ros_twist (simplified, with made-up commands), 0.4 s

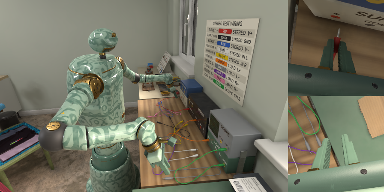R 448 -435 159, 41 0 -91, -1 -100 -1, 23. L 520 517 47, 38 8 -92, 18 -98 -1, 10. Base. Camera 461 -935 707, -15 90 -41, 99 14 -7

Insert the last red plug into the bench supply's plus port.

right_twist: {linear: {x: 0.000, y: 0.000, z: 0.000}, angular: {x: 0.00, y: 0.00, z: 0.00}}
right_gripper: {position: 0.023}
left_twist: {linear: {x: 0.004, y: 0.008, z: -0.001}, angular: {x: 0.00, y: 0.00, z: 0.01}}
left_gripper: {position: 0.000}
cmd_vel: {linear: {x: 0.000, y: 0.000}, angular: {z: 0.000}}
